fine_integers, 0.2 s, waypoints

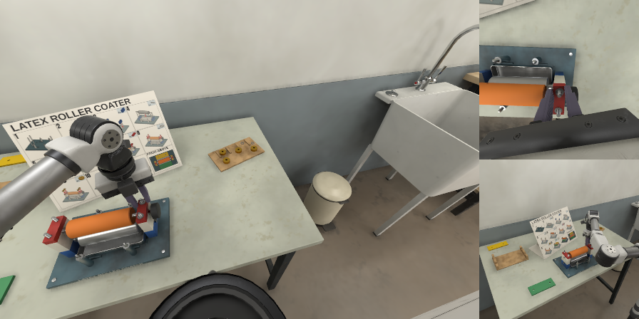R 601 164 128, -1 0 -100, 25 -97 0, 22. Base. Head -15 45. Camera 248 -22 579, 68 -19 -71, -27 -96 0
60106,16370,12825,-31144,-4018,108,2192,0,0,0,-2682,7882

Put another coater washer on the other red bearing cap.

60106,16370,13825,-31143,-4017,107,2992,24,23,1,-2682,7882
